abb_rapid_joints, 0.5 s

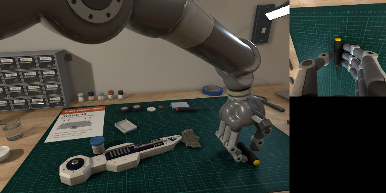R joints 15 82 4 33 -31 62 -159, 848 -233 31, 18 -18 -97, -68 69 -25, 29, tips 0 -28 176, 30 25 178, 0 24 178, -30 25 178. Torso joints 768. Camera 301 -308 396, 70 61 -37, 64 -77 -4
MoveAbsJ [15.2,81.8,4.3,33.4,-31.2,62.2,-159.3], vmax, fine, tool0;
g_MoveTo 29.0;
Set_thumb [0.0,-27.9,176.2];
Set_index [30.3,24.7,177.9];
Set_middle [0.0,24.4,178.0];
Set_ring [-30.3,24.8,177.9];
Set_torso [767.8];

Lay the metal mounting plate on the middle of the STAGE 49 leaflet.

MoveAbsJ [13.2,76.6,2.5,37.4,-31.3,64.8,-152.9], vmax, fine, tool0;
g_MoveTo 30.2;
Set_thumb [0.0,-28.0,175.5];
Set_index [30.3,25.2,178.0];
Set_middle [0.0,25.4,178.2];
Set_ring [-30.3,25.9,178.0];
